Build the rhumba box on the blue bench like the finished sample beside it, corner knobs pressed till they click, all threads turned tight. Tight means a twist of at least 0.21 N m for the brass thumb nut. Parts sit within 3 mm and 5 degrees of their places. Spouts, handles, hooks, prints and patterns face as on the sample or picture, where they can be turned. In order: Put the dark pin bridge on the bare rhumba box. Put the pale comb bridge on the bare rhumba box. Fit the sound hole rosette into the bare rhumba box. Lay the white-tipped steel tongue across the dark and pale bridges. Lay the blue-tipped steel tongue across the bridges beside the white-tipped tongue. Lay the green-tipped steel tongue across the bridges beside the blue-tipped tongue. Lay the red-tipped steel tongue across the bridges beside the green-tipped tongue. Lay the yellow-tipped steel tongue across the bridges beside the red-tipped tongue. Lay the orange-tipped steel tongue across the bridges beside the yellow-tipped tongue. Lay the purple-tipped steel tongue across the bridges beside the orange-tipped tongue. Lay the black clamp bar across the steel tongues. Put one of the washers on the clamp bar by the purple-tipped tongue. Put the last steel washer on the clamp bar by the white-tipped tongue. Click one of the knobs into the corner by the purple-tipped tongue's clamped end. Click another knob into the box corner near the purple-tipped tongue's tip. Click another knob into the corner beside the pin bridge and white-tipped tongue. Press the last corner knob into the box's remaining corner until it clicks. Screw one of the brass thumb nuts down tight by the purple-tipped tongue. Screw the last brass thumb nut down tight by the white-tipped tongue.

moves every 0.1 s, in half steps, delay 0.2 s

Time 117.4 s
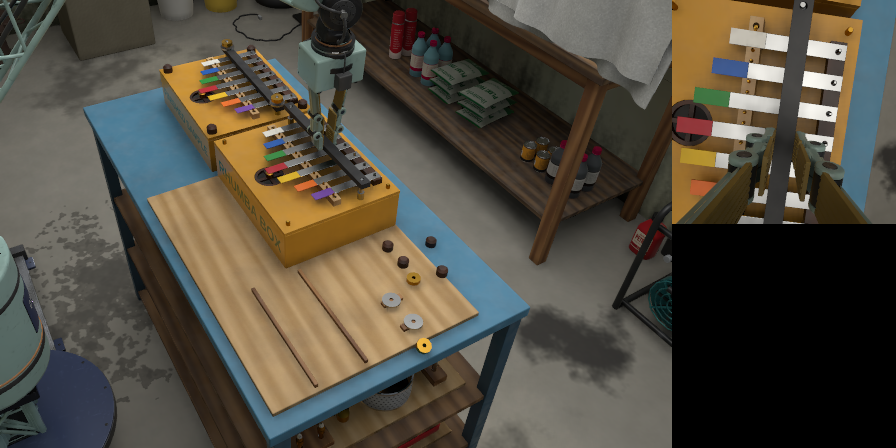C543 R497722563495600508586500551022e400585522

R500514500
R500512500
R500510500
R500506500
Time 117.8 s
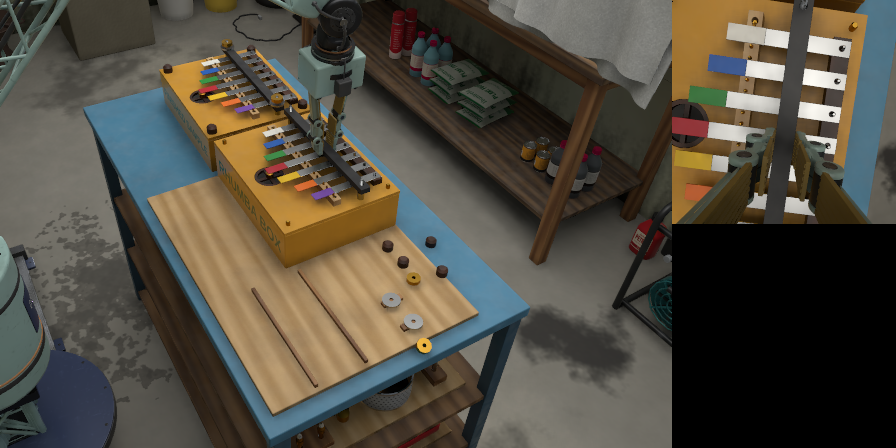C543 R497725563495600508586500551022e401586523

R500502500
hold
hold
hold
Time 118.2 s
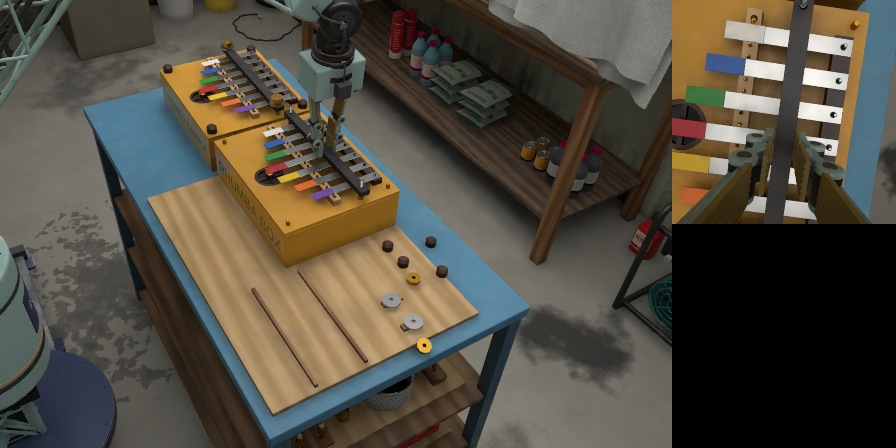C543 R497726563495600508586500551022e402587523

R500502500500500500510
hold
hold
hold
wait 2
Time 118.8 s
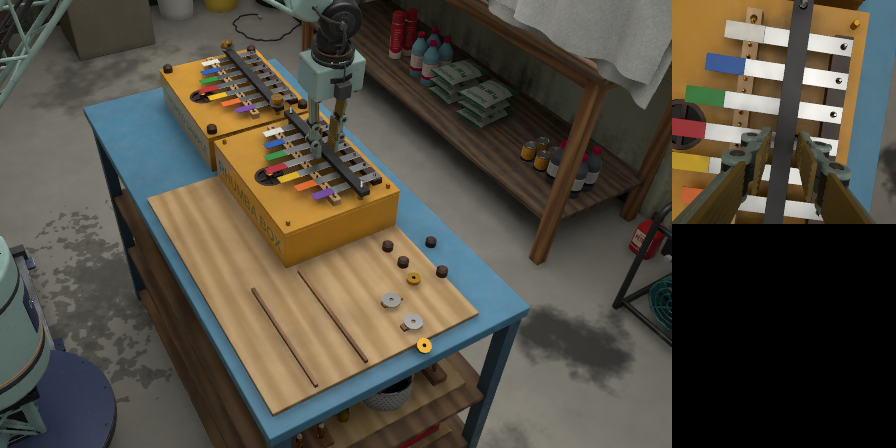C543 R497727563495600508586500551033e402587523

R500492500
R500478500
R503458491500506500500
R510440472500514500500
R523438443498528501500
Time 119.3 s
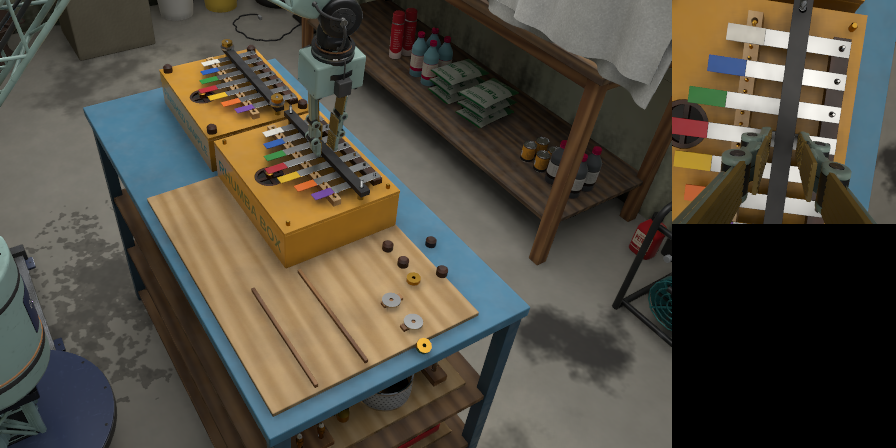C543 R497724563495600508586500551033e401586523

R535448416498542499500
R544470397496552499500
R547482386496558499500
R550498383496560499520
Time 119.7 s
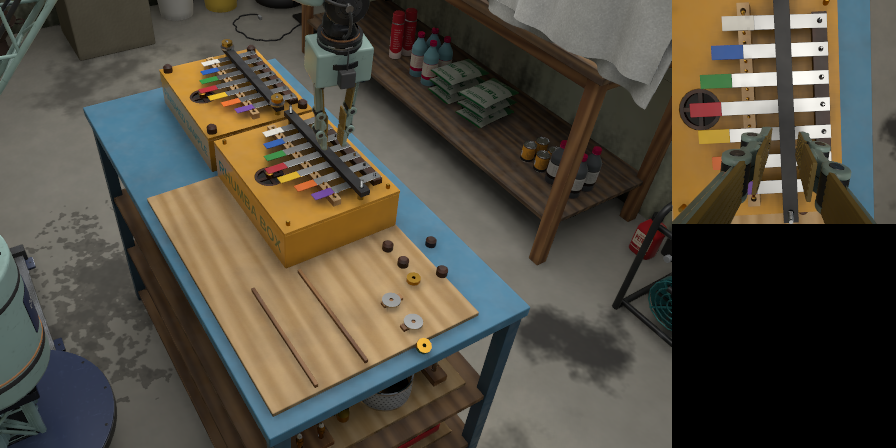C543 R502712550498600508596500530033e398583516

R548508381496562499500
R548516381494560500500
R549524383494560500500
R549534385494558500500
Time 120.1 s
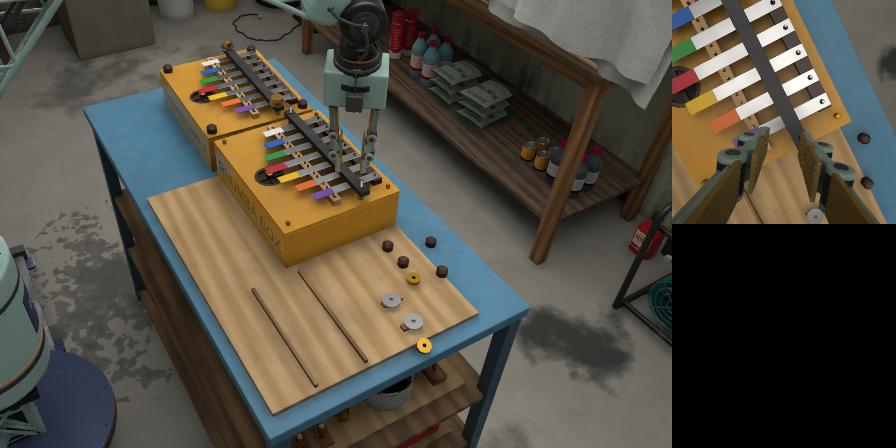C543 R512712526500600507599500487046e402584506

R546540388494558500500
R546548390494556500500
R545556393494554502500
R541566400494552502500
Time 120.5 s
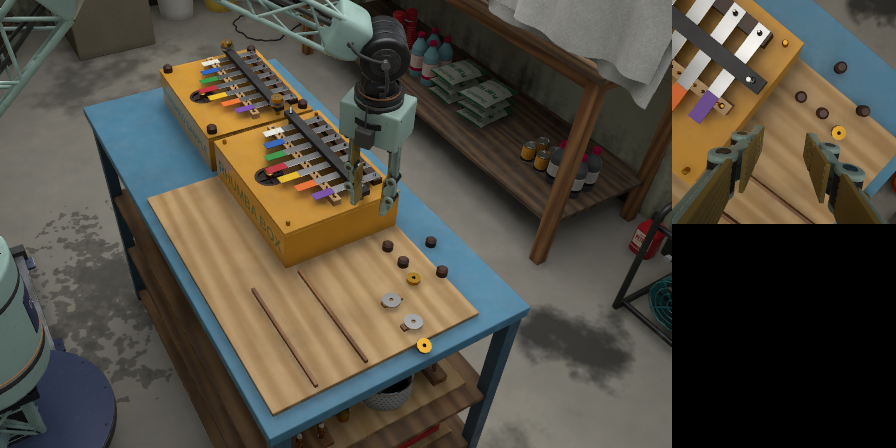C543 R522718503501600504585501448053e410589496

R538576409494548500500
R530580426496538499500
R525582443496528499500
R516574462495518497500
